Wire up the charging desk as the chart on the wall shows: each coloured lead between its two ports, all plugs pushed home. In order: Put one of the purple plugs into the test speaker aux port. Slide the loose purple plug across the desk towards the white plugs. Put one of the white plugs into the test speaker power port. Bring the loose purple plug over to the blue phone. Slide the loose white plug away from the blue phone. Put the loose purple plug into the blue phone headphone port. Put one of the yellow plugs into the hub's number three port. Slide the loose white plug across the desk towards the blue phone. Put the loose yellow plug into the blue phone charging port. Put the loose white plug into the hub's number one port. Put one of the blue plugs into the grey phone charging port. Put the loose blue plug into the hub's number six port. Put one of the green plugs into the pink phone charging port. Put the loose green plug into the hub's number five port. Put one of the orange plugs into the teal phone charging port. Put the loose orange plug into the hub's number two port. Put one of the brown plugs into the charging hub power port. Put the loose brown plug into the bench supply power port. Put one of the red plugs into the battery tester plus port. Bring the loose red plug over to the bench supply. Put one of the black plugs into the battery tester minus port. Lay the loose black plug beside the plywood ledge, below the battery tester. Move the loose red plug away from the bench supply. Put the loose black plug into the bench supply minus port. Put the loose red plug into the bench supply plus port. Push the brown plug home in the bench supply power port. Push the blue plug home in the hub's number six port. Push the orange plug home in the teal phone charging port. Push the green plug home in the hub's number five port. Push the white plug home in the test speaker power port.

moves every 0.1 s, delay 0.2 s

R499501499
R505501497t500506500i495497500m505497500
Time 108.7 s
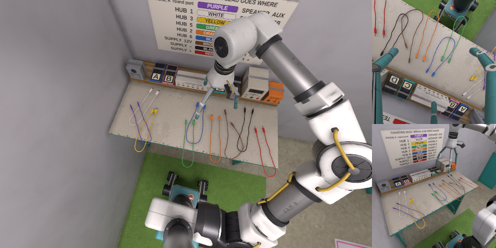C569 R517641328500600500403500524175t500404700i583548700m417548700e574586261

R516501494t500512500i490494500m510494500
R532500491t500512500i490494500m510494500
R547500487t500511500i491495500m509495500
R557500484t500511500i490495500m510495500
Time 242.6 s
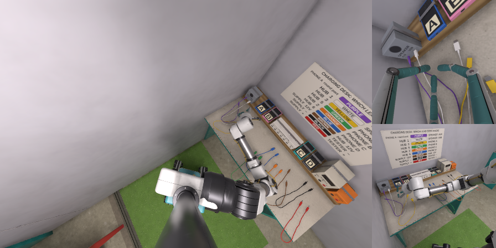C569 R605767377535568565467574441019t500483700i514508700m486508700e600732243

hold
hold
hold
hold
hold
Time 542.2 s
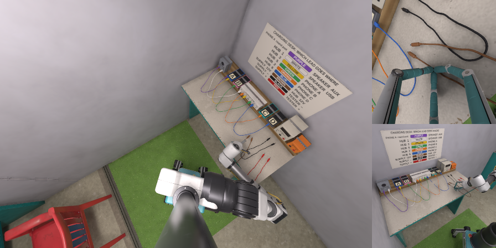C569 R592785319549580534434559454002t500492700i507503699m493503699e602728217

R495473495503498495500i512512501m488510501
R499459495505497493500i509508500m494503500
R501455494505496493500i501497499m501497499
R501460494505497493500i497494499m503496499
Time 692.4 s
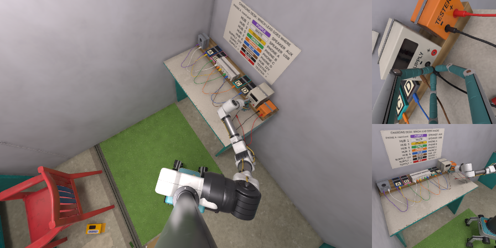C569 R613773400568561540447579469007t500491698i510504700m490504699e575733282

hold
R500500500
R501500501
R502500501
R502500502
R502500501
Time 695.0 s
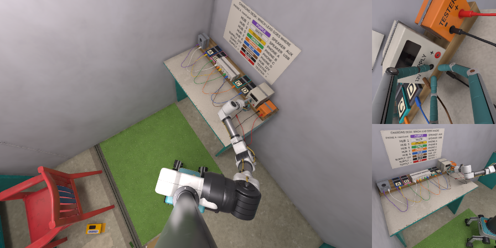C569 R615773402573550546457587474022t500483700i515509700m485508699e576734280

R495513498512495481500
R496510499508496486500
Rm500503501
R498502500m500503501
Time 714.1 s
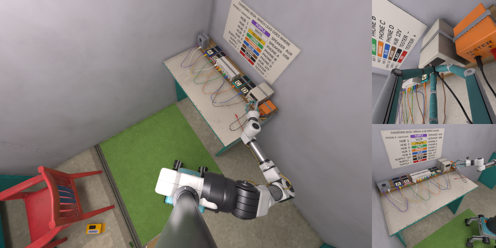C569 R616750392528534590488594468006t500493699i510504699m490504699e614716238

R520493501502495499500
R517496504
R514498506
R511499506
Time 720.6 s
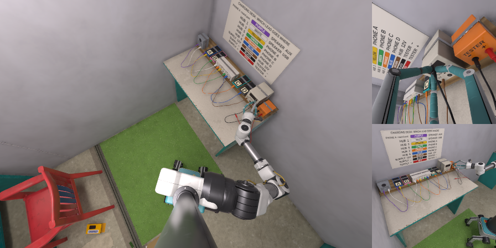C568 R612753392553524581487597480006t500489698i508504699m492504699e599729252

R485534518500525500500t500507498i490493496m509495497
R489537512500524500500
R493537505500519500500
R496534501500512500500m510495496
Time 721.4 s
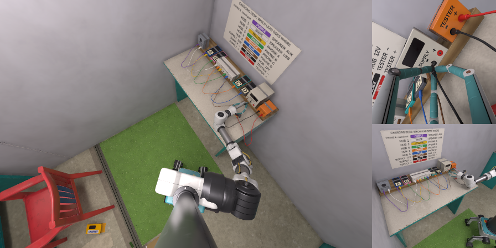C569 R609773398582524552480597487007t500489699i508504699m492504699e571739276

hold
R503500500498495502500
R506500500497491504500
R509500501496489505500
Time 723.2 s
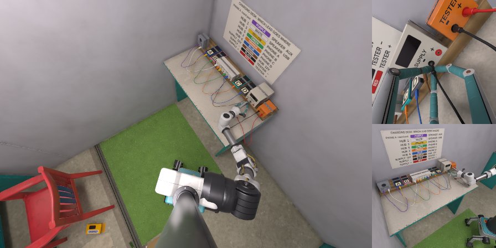C569 R612774401574530560477596481006t500489698i508503699m493504698e578737272

R503500502
hold
Rt500511496i485489493m513492494
Rt500513495i483488491m516491493
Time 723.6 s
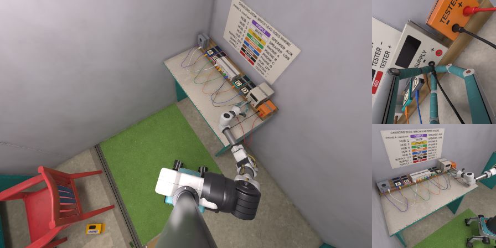C569 R613774401574529560477596482006t500489698i508504699m493504698e578737272

Rt500515494i481486490m518490492
Rt500516494i480486490m519489491
hold
R502500500t500517494i478484489m521487490
R503500501i477484488
R505500502m522487489
R506500503
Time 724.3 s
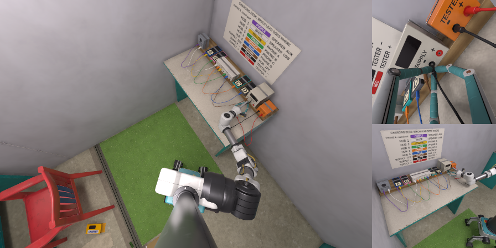C569 R614774402574529561477596482005t500490698i508504698m493504698e579737272

R507500503
R507500503
R507499502
hold
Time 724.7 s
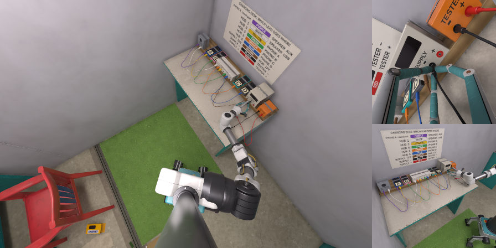C569 R615774402574529560477596482005t500490698i508504698m493504698e579737273

hold
R505500502
hold
hold
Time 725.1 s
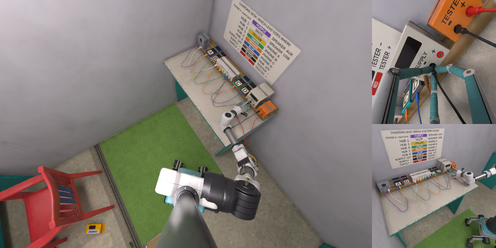C569 R616774403574529561477596482005t500490698i508504698m493504698e580737273

R506500502t500520492i474481485m525485487
R508499503t501521492i473480485m526484487
R510499504
R510499504
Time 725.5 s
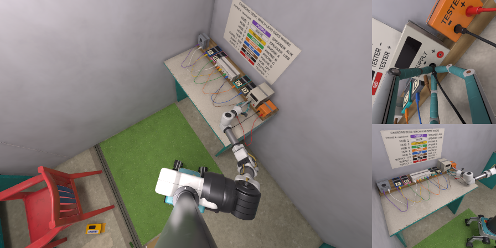C569 R616774403574529561477596482005t500490697i508504698m493504698e580737273

R510499504
hold
hold
R503499500t500515494i479484489m520487490
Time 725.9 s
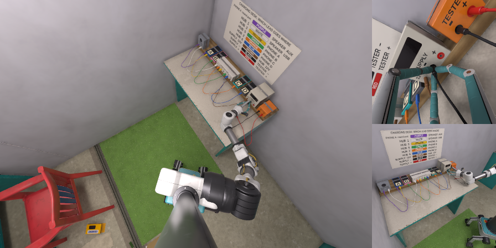C569 R617774403574530561477596481005t500491697i508504698m493505698e581736273

R500499498t500505498i493494497m507496497
R498499497t500499500i501500500m499500500
R496499496t500499500i501501500m499500500
R490500493t500498500i501501500m499500500
R485500491t500498500i502501500m499501500
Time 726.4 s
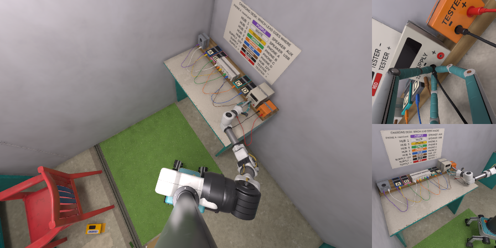C569 R617774402574529561477596482008t500489698i509505699m491506699e580736272

R485500492
R491500495i502501500m499501500
Rt500499501i503501500m497502500
Rt500498501m496501500
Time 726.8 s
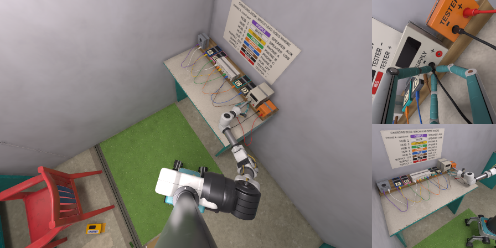C569 R612774400574529560477596482012t500487698i511507699m490507699e578738271

Rt500497502i502501501
Rt500498501
R492497497499502501500m499501501
R481492491496505504500
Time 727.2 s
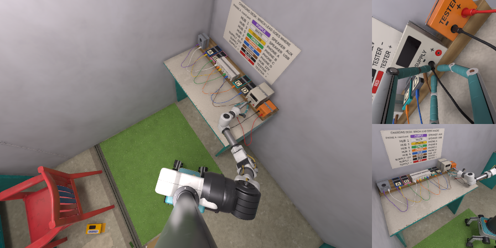C569 R612774400574529560477596482019t500484699i514508699m486508699e578738271

R474483488494508508500
R474473488492509510500t500499500
R482472486492505509500i501501500
R488481479494495507500
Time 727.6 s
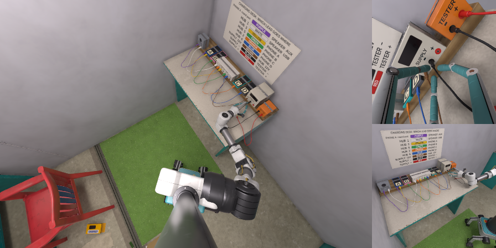C569 R607771397575536555471593479020t500484699i514508700m485509700e574739272

R493492471495486504500
R495498466497480502500
R496499465497477501500
R495500466497477501500
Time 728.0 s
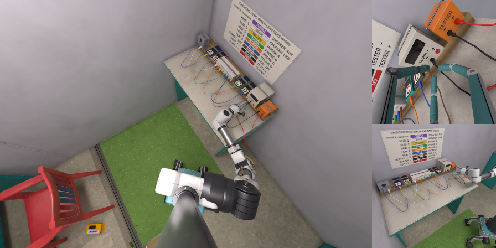C569 R603766390569546556465589470021t500483699i515509700m485509700e582740261

R495500467497477501500
R494500467497477502500
R494500467497477502500
R494499467497476502500
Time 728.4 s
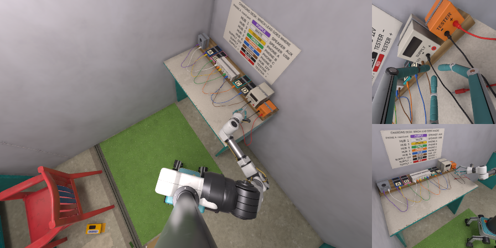C569 R600766380551549571474587459022t500483699i515509700m485509700e596734244

R494499468497476502500
R495500468497477502500
R495500469496477502500
R495500469496477502500
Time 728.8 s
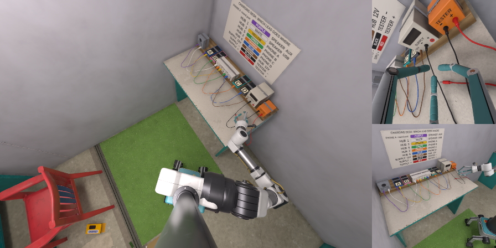C569 R597766371530552580484585450022t500483699i515509700m485509700e610720229

R495500470497477501500
R495501472497478502500
R496501478498483501500
R497500488498489501500
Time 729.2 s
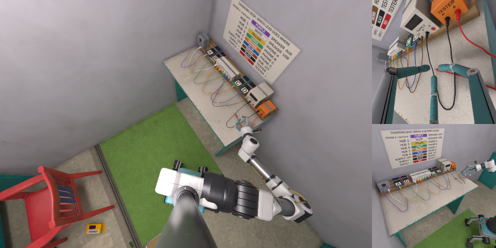C568 R594766361508556583496583444022t500483699i515509700m485509700e621701220

hold
hold
R498501501500500500500
hold
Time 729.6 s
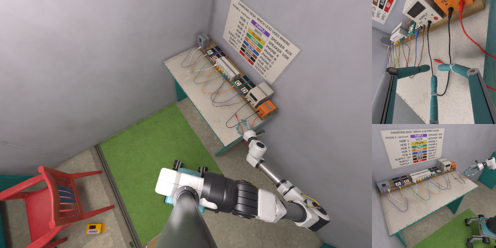C568 R592766356497557582503582443022t500483699i515509700m485509700e624694219

hold
R500507511500496500500
R501513522500490500500
R503521534500484500500
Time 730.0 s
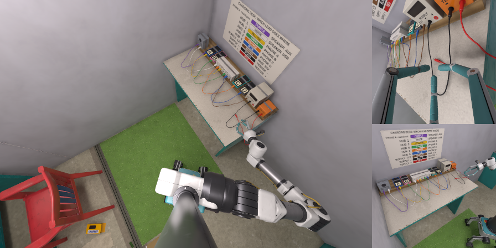C568 R592766356497557582503582443022t500483699i515509700m485509700e624695219

R503526541500481500500
R503530545500483500500
R502531545500487500500
R500531536
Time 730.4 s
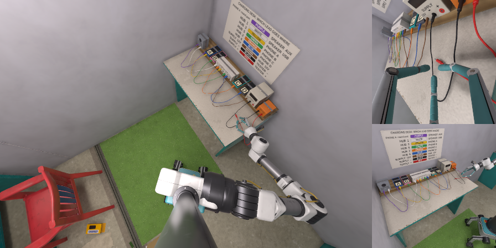C568 R592773367482557580512582444022t500483699i515509700m485509700e624697231

R498529524
R497523511
R498514504t500503500i497498500m503498500
R499508501t500505500i495497500m505497500
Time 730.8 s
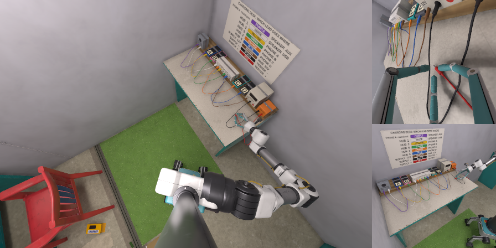C569 R592783377475557578517582446022t500483699i515509700m485509700e622702241

R499505500t500505500m505497500
R499505500t500501500i499501500m502500500
Rt500503499i495499499m505499498
Rt500503499m505499498
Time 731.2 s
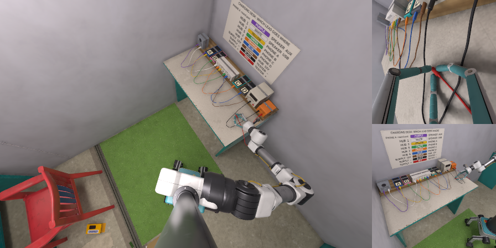C568 R592785378476557578517582446011t500488699i511504699m489504700e621704242

R499503500i495500499m505500499
R498503500
R498504500
Rt500501500
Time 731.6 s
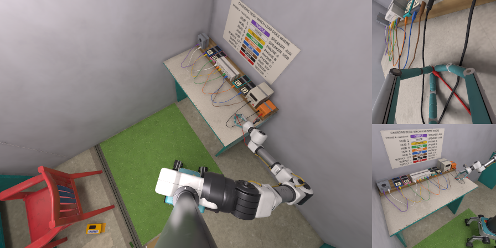C568 R592786378476557578517582446007t500490699i510502699m490502699e621704242

hold
hold
R498501500m505501499
R498498500
R499495499499504500500
